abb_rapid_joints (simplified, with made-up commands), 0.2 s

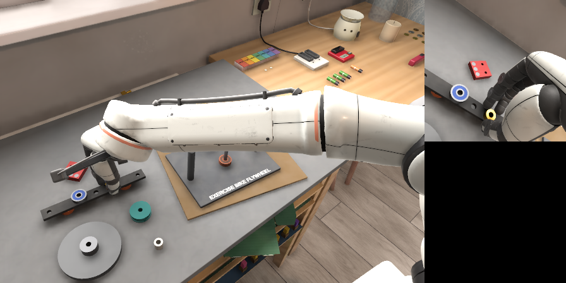R joints -44 24 86 -48 53 46, 616 425 45, 0 0 -100, 100 6 0, 17, tips 21 44 176, 34 82 178, 9 83 176, -14 61 80, -31 59 72. Torso joints 291. Base. Camera 125 488 641, 59 -40 -70, -50 -86 7
MoveAbsJ [-44.3,23.9,86.0,-48.3,53.1,46.1], v10, fine, tool0;
g_MoveTo 16.9;
Set_thumb [20.8,44.1,176.4];
Set_index [34.1,81.5,177.9];
Set_middle [8.5,83.1,176.4];
Set_ring [-14.3,60.6,79.7];
Set_little [-31.4,59.1,72.3];
Set_torso [290.8];
Set_base [0.0,0.0,0.0];

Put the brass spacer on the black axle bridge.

MoveAbsJ [-44.1,23.2,84.8,-47.6,55.0,43.7], v80, fine, tool0;
g_MoveTo 28.7;
Set_thumb [20.9,40.7,176.4];
Set_index [34.1,92.5,177.9];
Set_middle [8.5,89.2,177.5];
Set_ring [-14.3,57.6,88.7];
Set_little [-30.4,56.1,79.3];
Set_base [-0.1,0.0,0.0];
